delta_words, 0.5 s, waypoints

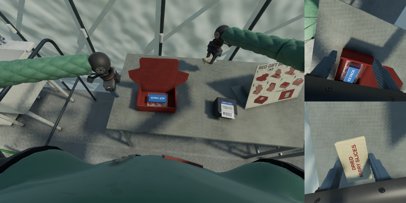R 425 707 759, 0 100 0, 20 0 -98, 53. L -194 611 427, 12 99 6, -5 -5 100, 75. Base. Head 3 60. Camera 831, 0 87 50, 100 0 0

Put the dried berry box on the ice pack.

R left 43 up 23 near 123 tipaway 0 close 1 L left 40 up 15 away 86 tipaway 12 ccw 25 tipright 28 close 9 B500500500 E495496
